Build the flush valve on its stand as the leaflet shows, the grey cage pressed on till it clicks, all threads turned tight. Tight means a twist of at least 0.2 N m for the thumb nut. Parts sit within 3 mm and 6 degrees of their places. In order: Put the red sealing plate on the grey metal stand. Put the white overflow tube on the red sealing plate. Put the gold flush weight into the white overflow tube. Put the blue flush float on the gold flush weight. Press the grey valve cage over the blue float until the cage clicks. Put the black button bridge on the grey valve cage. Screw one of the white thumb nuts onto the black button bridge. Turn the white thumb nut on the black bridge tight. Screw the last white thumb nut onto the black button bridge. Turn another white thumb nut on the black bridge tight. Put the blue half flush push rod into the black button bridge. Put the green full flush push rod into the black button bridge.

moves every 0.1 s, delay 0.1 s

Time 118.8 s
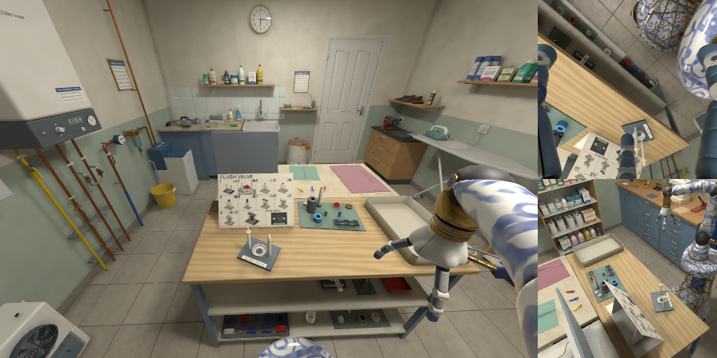C530 R584604307499600500403499475142t500418647i571541647m429541647e541542238

hold
R500497500
R500490500e500491500
R500482500e500482500
R500477500e500478500
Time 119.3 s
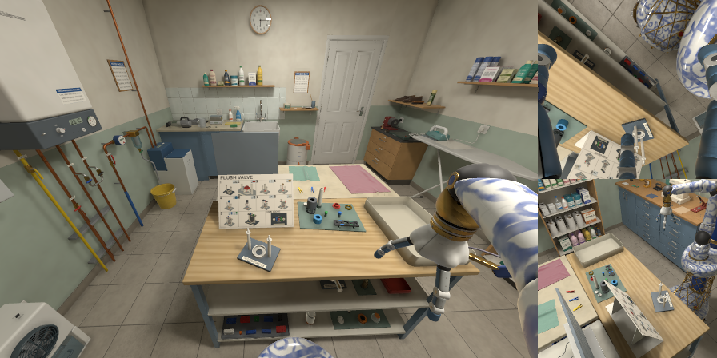C530 R584604307499600500403499475142t500418647i571541647m429541647e541543238

R500476500e500479500
R500477500e500479500
R500482500e500479500
R500491500e500485500
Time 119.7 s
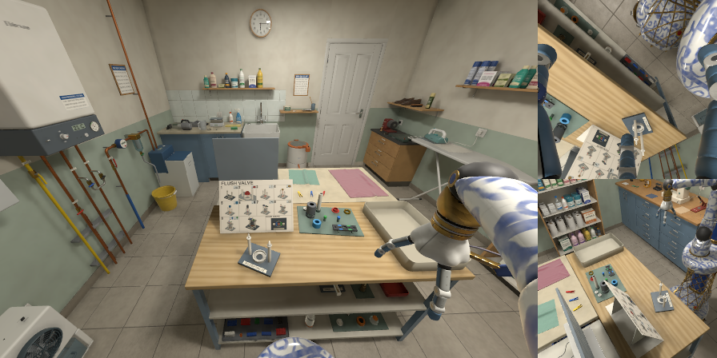C530 R584603307499600500403499475142t500418647i571541647m429541647e541543238

hold
hold
hold
hold
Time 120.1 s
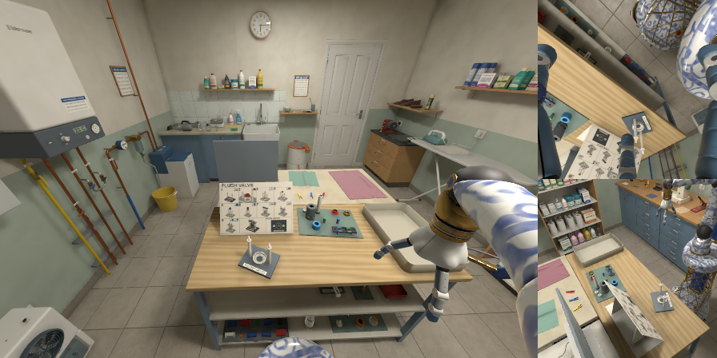C530 R584604307499600500403499475142t500418647i571541647m429541647e541542238

hold
B502496498
B505487495
B508476491
B512466486
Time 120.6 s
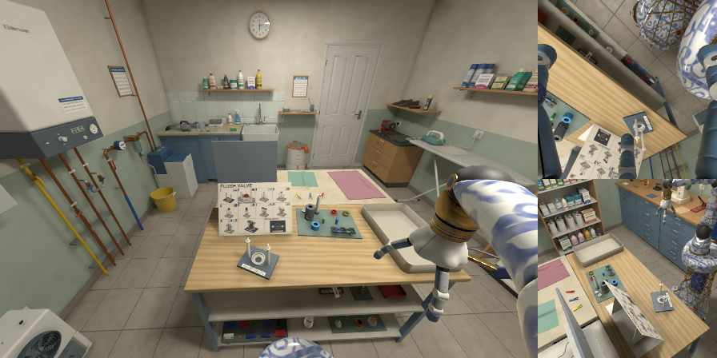C530 R585604307500600500403499475142t500418647i571541647m429541647e542542239

B515458482
B518450479
B520443477
B522439475
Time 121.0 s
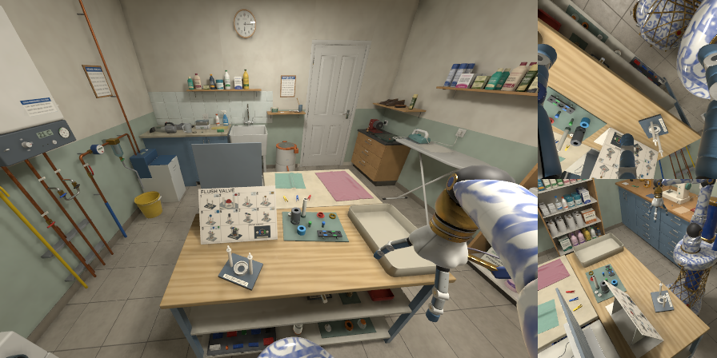C530 R584604307499600500403499475142t500418647i571541647m429541647e542542238

B522437474
B522437474
B521440476
B520444478
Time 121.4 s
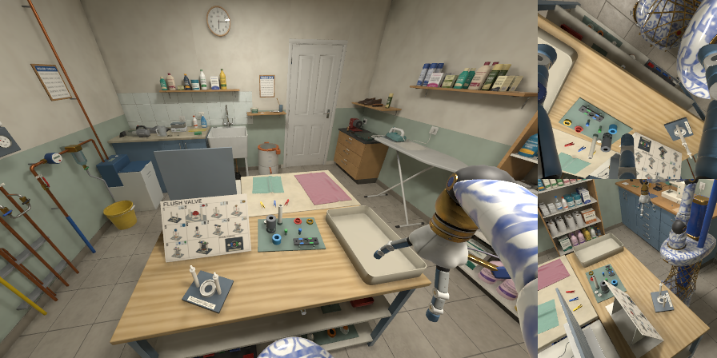C530 R584605307499600500403499475142t500418647i571541647m429541647e541542238

B517451480
B515459483
B512467487
B508478491
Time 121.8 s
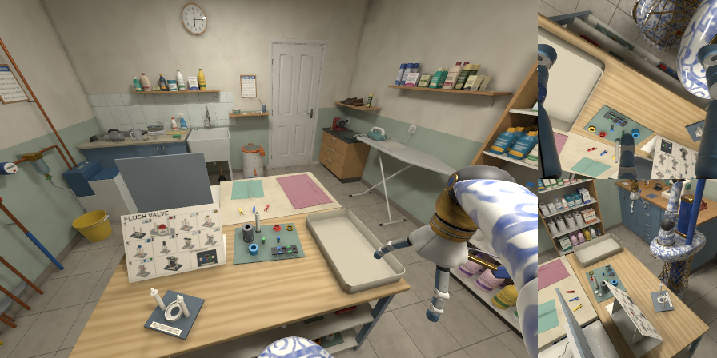C530 R584604307499600500403499475142t500418647i571541647m429541647e541542238

B504489495
hold
hold
hold
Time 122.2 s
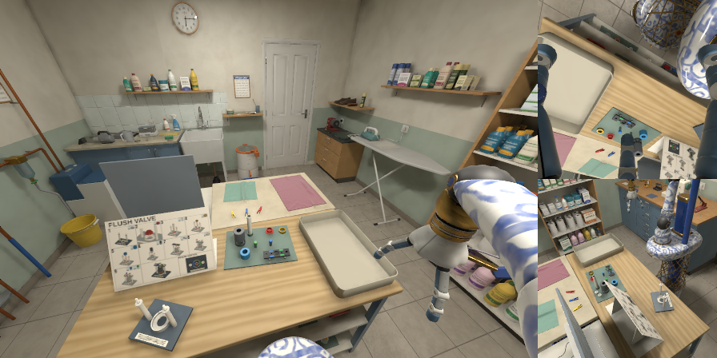C530 R584604307499600500403499475142t500418647i571541647m429541647e541542238

hold
hold
R491505511t500501500i499500500m501500500
R483511524500501500500t500507500i494497500m506497500
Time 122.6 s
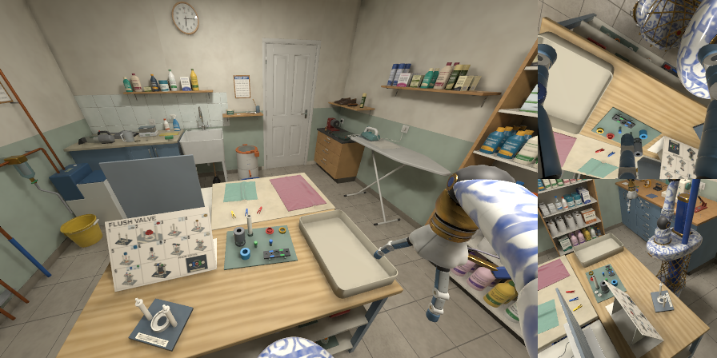C530 R584604307499600500403499475142t500418647i571541647m429541647e541542238

R476515534501504500500t500512500i490494500m510494500
R472517539502506500500t500511500i491494500m509494500
R470518541502506501500t500509499i491495499m509495499
R469519542502506501500t500506500i491495500m509495500
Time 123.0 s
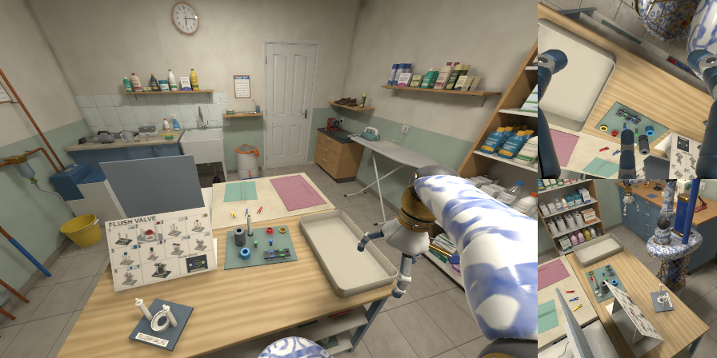C530 R575610320500600500402500480125t500429647i561535647m439535647e539540247

R469520542503507501500t500505500i490495500m510495500
R469519542503507501500t500505500i490494500m510494500
R469519542503506501500t500507500i490494500m510494500
R469519542502506501500t500508500i490494500m510494500
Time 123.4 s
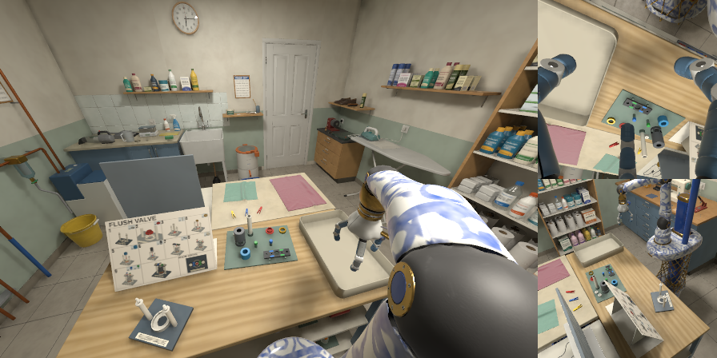C530 R562619338499600502401499490103t500437647i550529647m450529647e533538263

R469519542502507501500t500508500i490494500m510494500
R469519542503507501500t500508500i490494500m510494500
R469519542503506501500t500508500i490494500m510494500
R469519542503507501500t500508500i489494500m511494500
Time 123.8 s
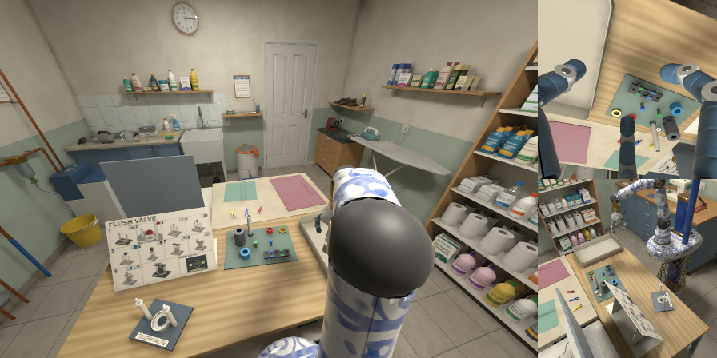C530 R549627356499600504400499500078t500447647i538522647m462522647e524540279

R469519542503507501500t500511500i490494500m510494500
R470519541503506501500t500512500i495497500m505497500
R470519542503506502500t500512500i497498500m503498500
R469519543503507502500t500506500e480522535
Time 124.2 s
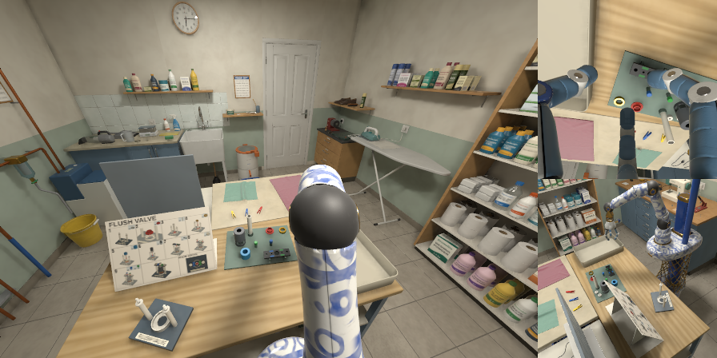C530 R536635374499600507400498509052t500460647i527515647m473515647e516546295

R469519542502507501500t500508497i486492495m513492495
R469520541502507501500t500502500i499500500m501500500
R472524539503507502500t500504500i497498499m503498499
R475529535503506502500t500512497i490494495m511494495
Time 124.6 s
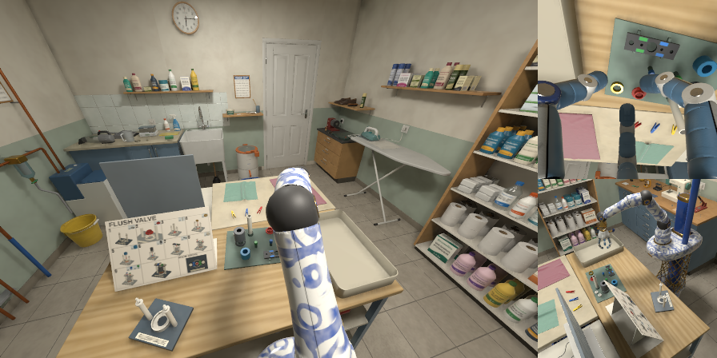C530 R523644392499600509402497519035t500469645i519511645m480511645e508556310

R483532524503504501500t500502501i504502501m496502501
R492531512502502501500t500498501
R498518504
hold
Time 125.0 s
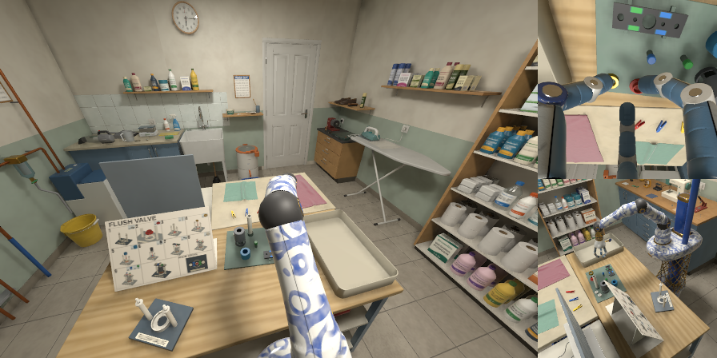C530 R516657402498599511403495525035t500473646i521512645m479512645e504566320

R500500500
hold
hold
hold
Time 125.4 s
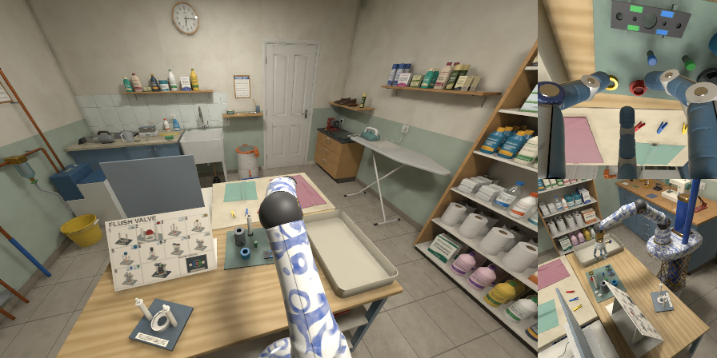C530 R515659403497599512403494525042t500471646i525514647m475514647e504566320

R500499500
R501499501
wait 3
B502499500
B507498500
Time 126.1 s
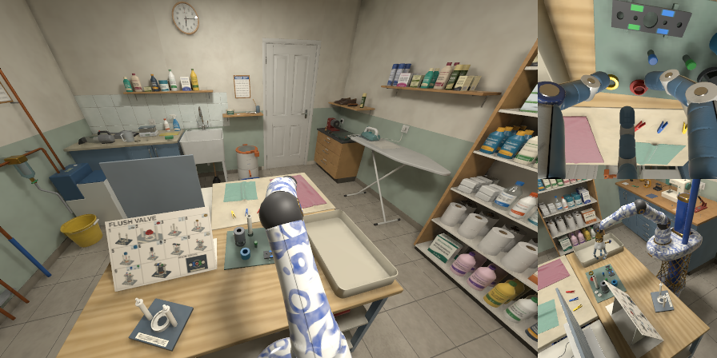C530 R516659403497599512403494525042t500471646i525514647m475514647e505566320

B512498500
B511498500
hold
hold
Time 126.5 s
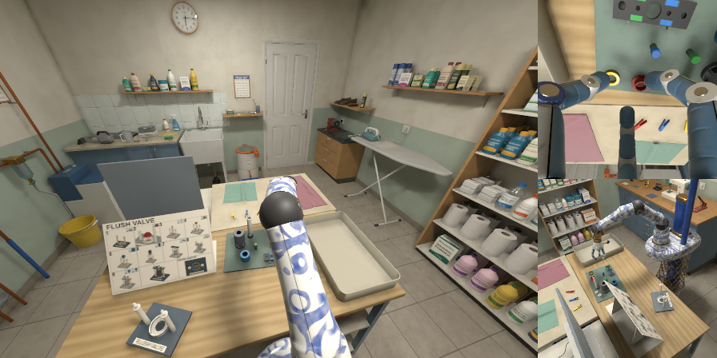C530 R516659403497599512403494525042t500471646i525514647m475514647e505566320

hold
R499500500
hold
hold
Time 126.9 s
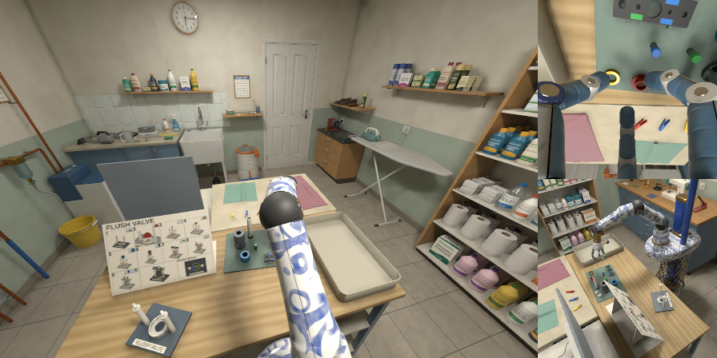C530 R516659403497599512403494525042t500471646i525514647m475514647e505566320

hold
hold
R494505508500501500500
R488511518500502500500
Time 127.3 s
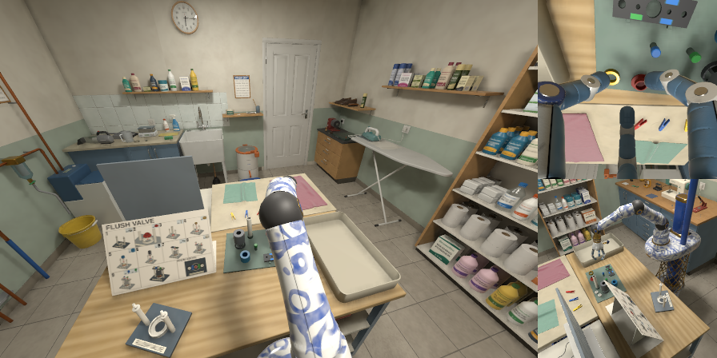C530 R515659403497599512403494525042t500471646i525514647m475514647e504566320

R483517526501503501500
R480519530501504501500
R479520532502505501500
R478522532502505501500
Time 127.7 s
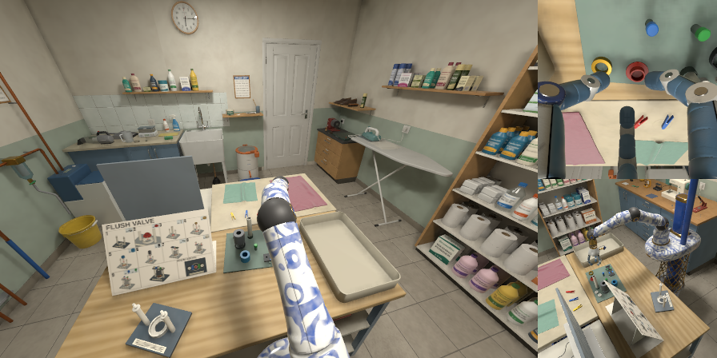C530 R508666415498599512405494530042t500471646i525514647m475514647e503577328

R481527528502505501500
R485531523502505501500
R490531515502504501500
R495527508
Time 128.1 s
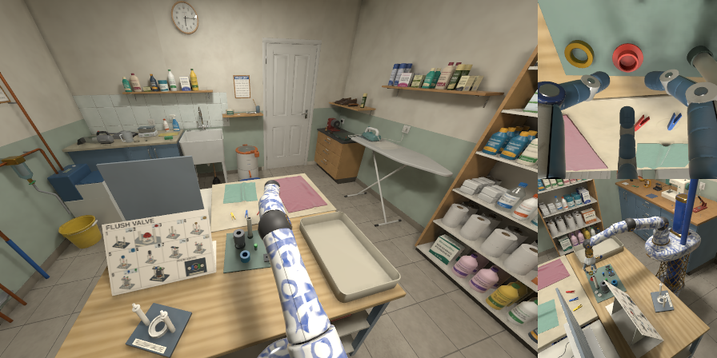C530 R500678426498599514407493537042t500471646i525514647m475514647e502594337

R499516502501501501500
hold
R500500500
hold
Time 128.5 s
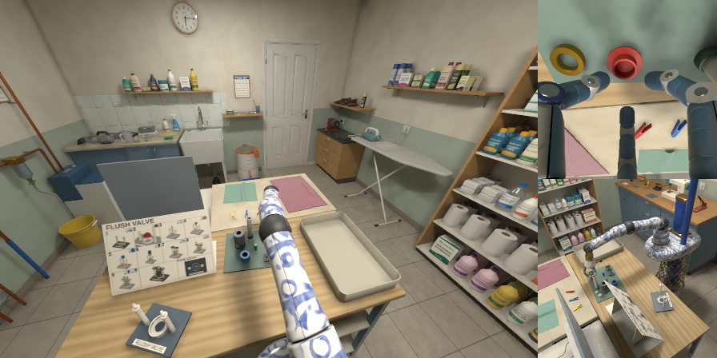C530 R499684427497599515408492538042t500471646i525514647m475514647e503600339

R500501500
R502506499
R503512498
R502515499
R501515500
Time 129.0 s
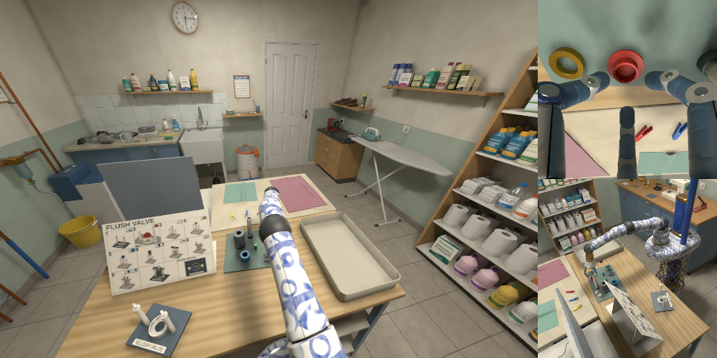C530 R500687427497599515408492538042t500471646i525514647m475514647e503600339

R500515500
R500513500
R500508500
hold
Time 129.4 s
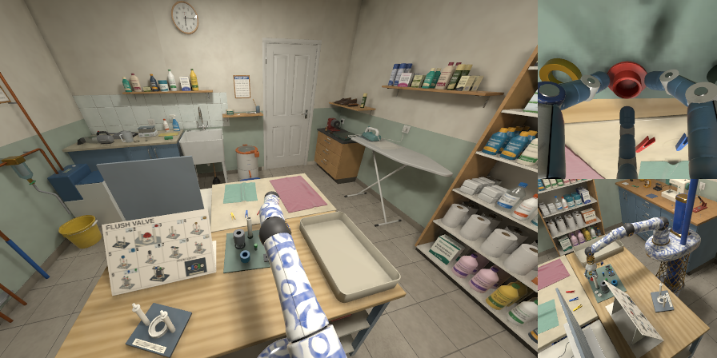C530 R500693426497599515408492538042t500471646i525514647m475514647e503604340

R499500499
hold
hold
hold
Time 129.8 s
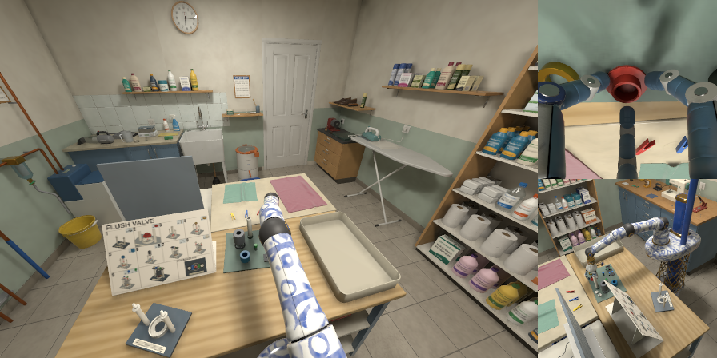C530 R500694426497599515408492538042t500471646i525514647m475514647e503604340

hold
Rt500502500i499500500m501500500
Rt500504499i494497498m506497498
Rt500501500i498499500m502499500
Rt500502499i497498499m503498499
Rt500508497i491495496m509494496
Rt500500501i500500501m500500501
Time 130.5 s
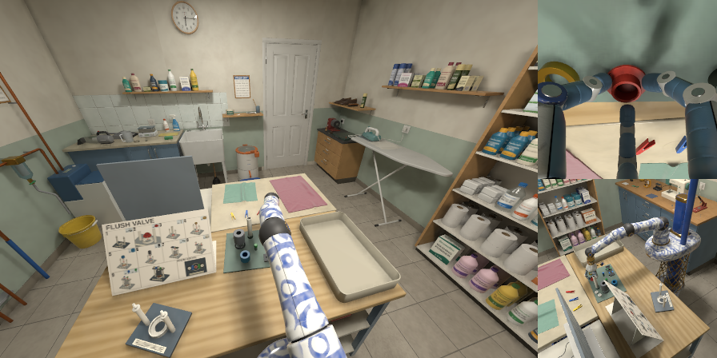C530 R500694426497599515408492538036t500473646i522513646m478513646e503604340

Rt500504499i494497498m506497498
Rt500509497i488493495m512493495
R501500499m512493494
R501500496498500500500t500505498i494496497m506497497
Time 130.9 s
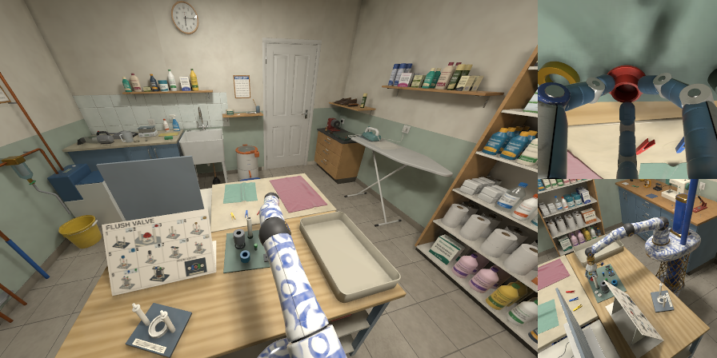C530 R500694426497599515408492538026t500477645i517510645m483510644e503604340

R502502492496500499500t500505499i495496498m504498499
R503502488494500499500t500503499i497497499m502499500e497502499
R503502484492500499500t500501500i499497500m500500501
R503502483491500498500i500499500
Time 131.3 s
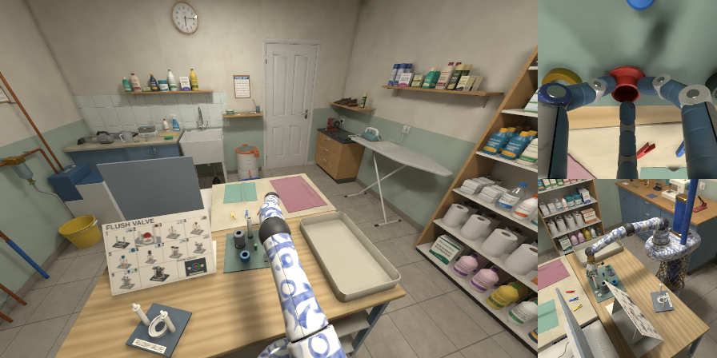C530 R501693424498599511408494538025t500478645i517511645m483510644e502603340

R503503485492500498500t500499500i501500500m499500501
R502503489494500499500i501501500
R501504493i499500500m500500501
R501504496t500506498i493496497m507496498
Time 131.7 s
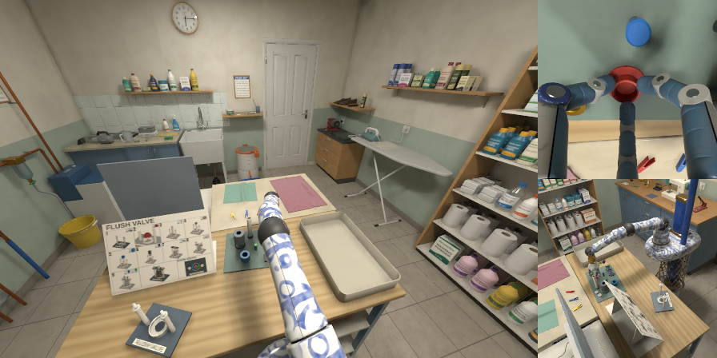C530 R502693418500600502408499538026t500477645i517510645m483510644e501603340

Rt500512495i486492493m513492494
Rm513492494
R501503499t500505498i493496496m509495496
R501500499t500504499i492496496m510495496
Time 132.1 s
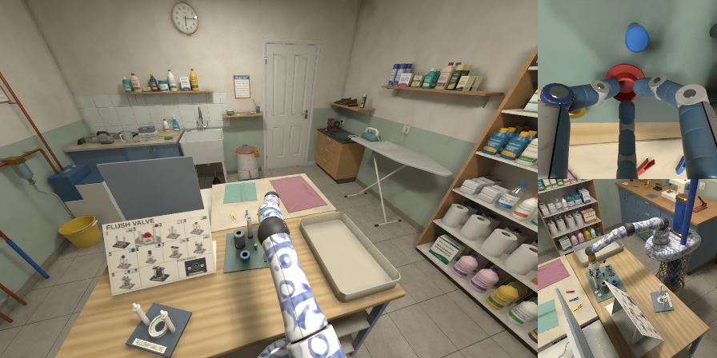C530 R502693417500600501408499538018t500483643i514508644m484509644e501603340

R500495498499501500500i491495495m511494495
R496481495499502500500t500506498i490495495
R491468491500504500500t500504498i492497496m509496495
R480468480500508500500t500505498i491496496m510495495
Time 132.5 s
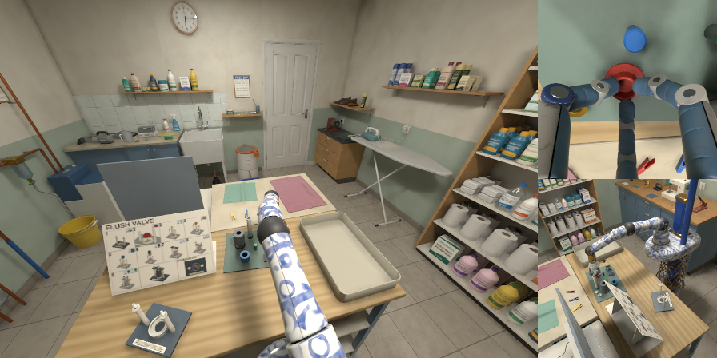C530 R501689416500600500408500540018t500482644i514507644m485508644e501600338

R470475470499512500500
R464482465499515500500
R463487464499515499500t500507497i489495495m512494494e470476470
R463488464499515499500t500509496i487494493m514493493e471480470
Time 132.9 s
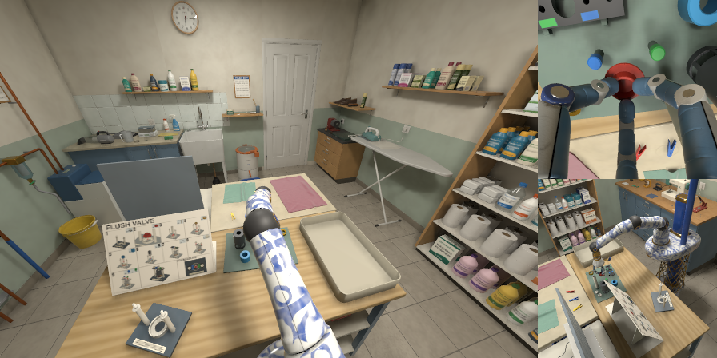C530 R490678405499600501416499554018t500482644i514507644m485508644e492585329

R461488463499515500500t500510495i486494492m515493492e474480469
R462488463499515500500e478482469
R462488463499515500500e480484469
R462489463499514500500e481487469
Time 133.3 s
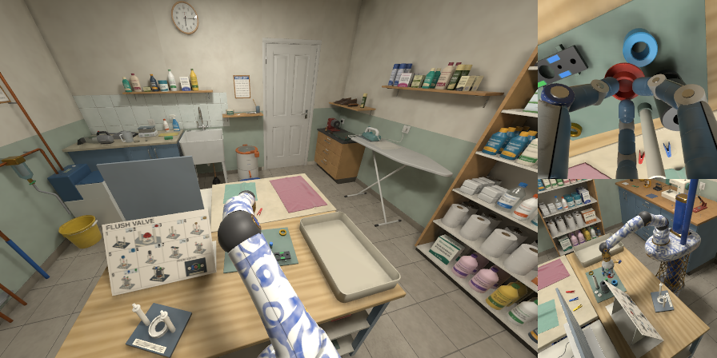C530 R474673390500600501430499572018t500482644i514507644m485508645e480576315

R463489463499514500500
R463489463499515500500
R463488463499515500500
R463488464499515500500
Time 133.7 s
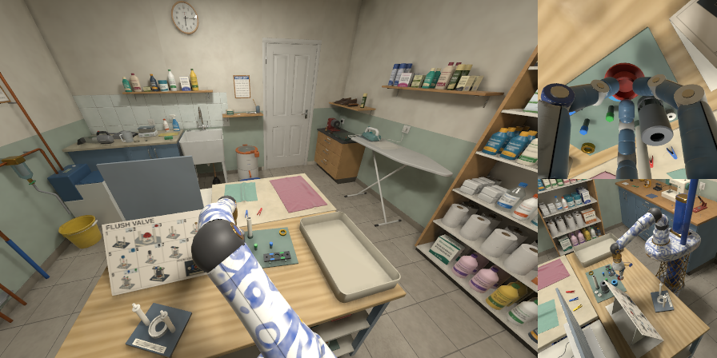C530 R457668374500600501448499585018t500482644i514507644m485508645e473570301

R463488464499515500500e486496470
R463489464499514500500
R463489464499514500500
R463488464500515500500
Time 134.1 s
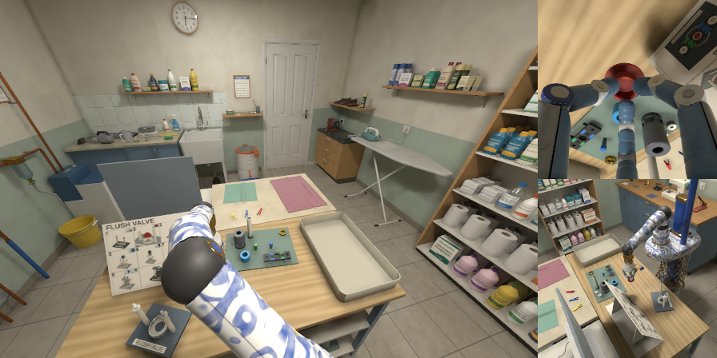C530 R441663358500600500468500595018t500482644i514507644m485508645e468568288

R463488463500515500500
R463488463499515500500
R463489464499515500500e490505475
R463489464500515500500e490507475
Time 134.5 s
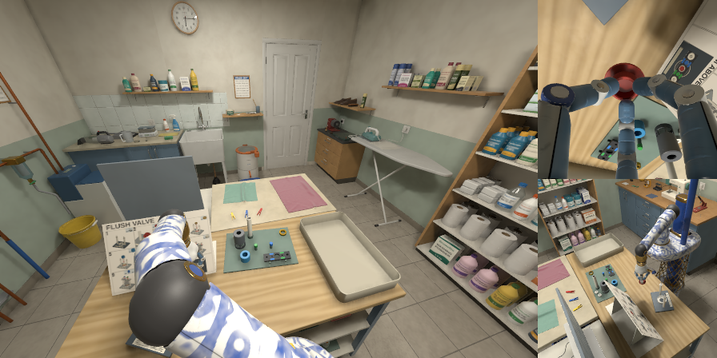C530 R425658343500600500490500599018t500482644i514507644m485508645e464567276

R463489463500514500500e491507478
R464488463499514500500e492508481
R465490466499514500500
R471496472500509500500
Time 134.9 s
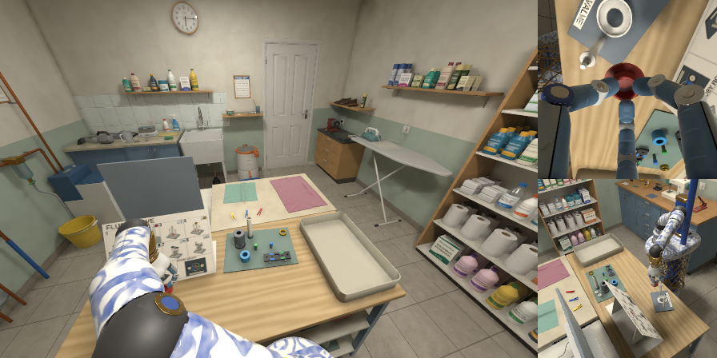C530 R408653327500600500512500599018t500482644i514507644m485508645e460570266

R479501480500504501500
R489503489t500507497i489495494m512494494
R497501497t500505498i492497496m509496496
hold
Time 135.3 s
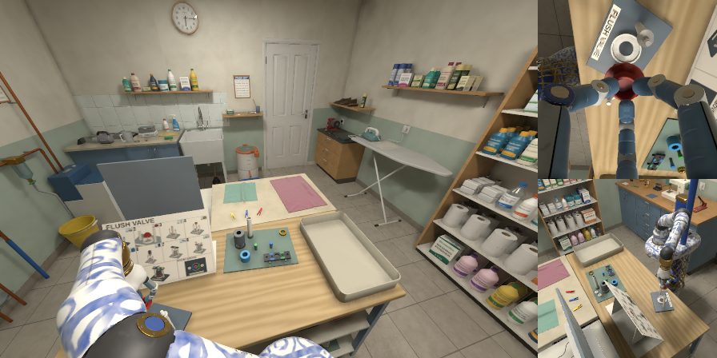C530 R399652318500600501521499598018t500482644i514507644m485508645e457573263

Rm509496495
R500502500
R502513501499500500500
R504525503
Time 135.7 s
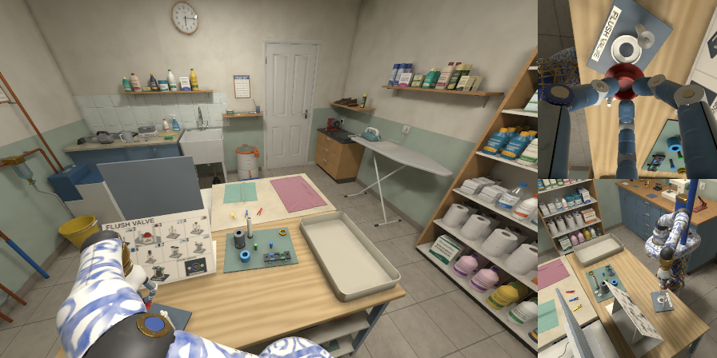C530 R399653318499600500520500598018t500482645i514507644m485508645e457573263

R503537503499500500500
R502545501t500506497i491496495m510495495e489517501
R501549499t500507497i489495494m512494494e487520500
R500547500t500509495i488494492m513493492e488521501
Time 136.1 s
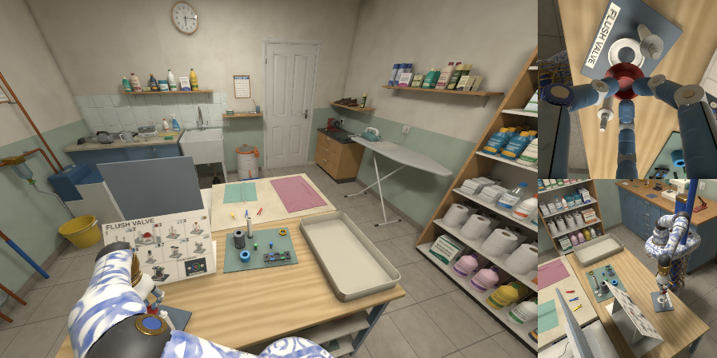C530 R400668318500600499521501598018t500482645i514507644m485508644e454579264

R500541500t500510495i487493492m514493492
R500532500
R500518500
hold
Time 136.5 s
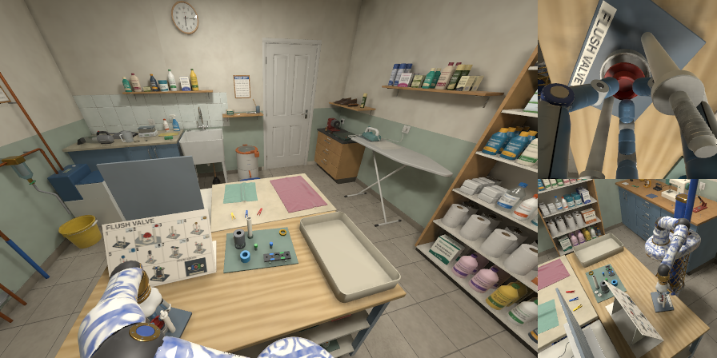C530 R400686318500600499521501598018t500481644i514507644m485508644e450587265

Rt500508496i490495494m511494493
Rt500505498i492497496m509496496
hold
hold
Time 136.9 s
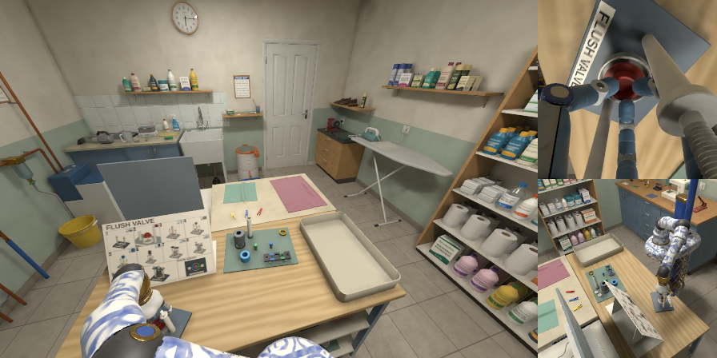C530 R400687318500600499520501598018t500481645i514507644m485508644e449588265

hold
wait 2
R500501500
R501502501499500499500
R501505501
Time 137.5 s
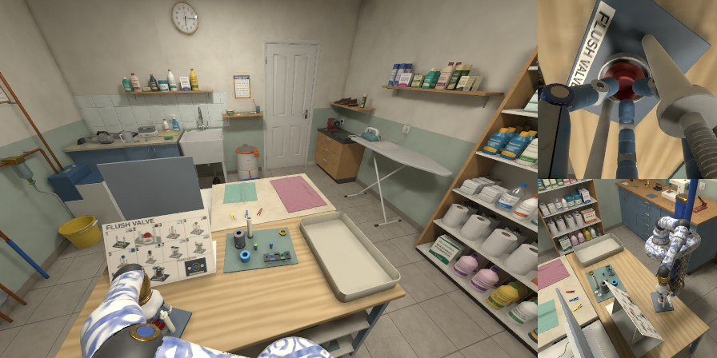C530 R400688318500600499520501598018t500481645i514507644m485508645e449588265

R501507500
R500506500
R500502500
Rm509496495
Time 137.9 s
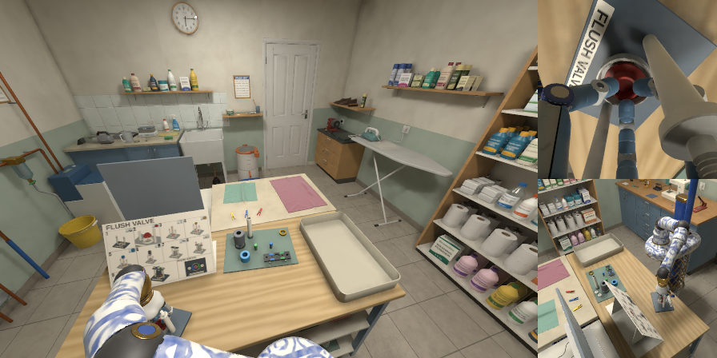C530 R400690319501600498520501598018t500482645i514507644m485508645e449589266

Rt500506497i492496495m510495494
Rt500505498i493496496m509496495
hold
hold
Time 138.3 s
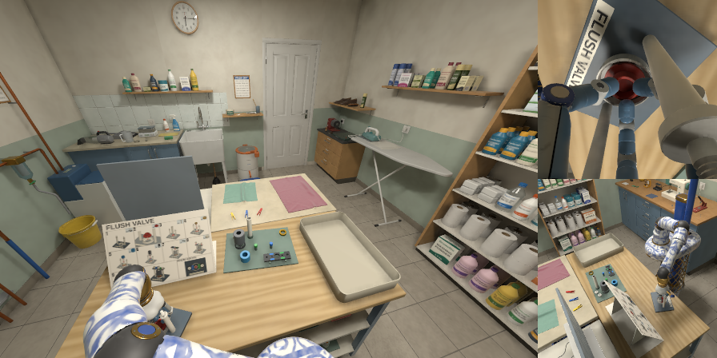C530 R400690319501600498520501598018t500482645i514507644m485508645e449589266

Rt500502499i497499498m505498497
Rt500496501i504503501m497503500
Rt500491502i509506503m492506502
Rt500491502i510506503m491506503
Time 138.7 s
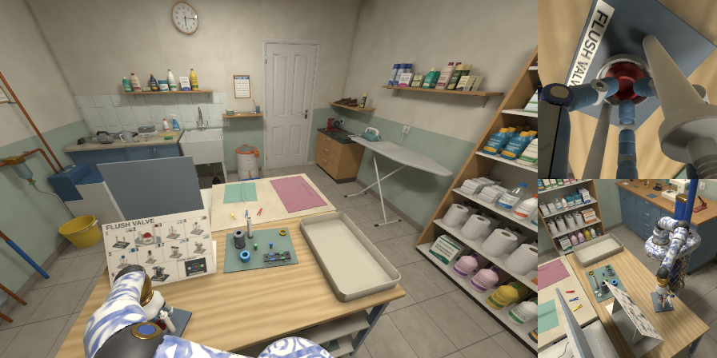C530 R400690319501600498520501598021t500480645i515509644m484509644e449589266

hold
hold
hold
R500498500
R500488500
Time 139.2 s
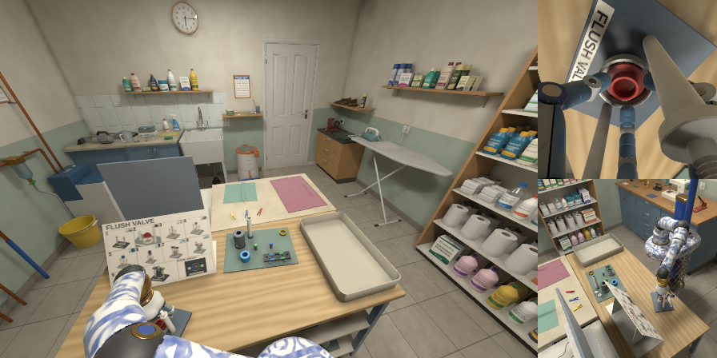C530 R400690319501600498520501598039t500472647i524514647m476514647e449589266

R501476500
R501466500
R501458500
R500455500e510482495
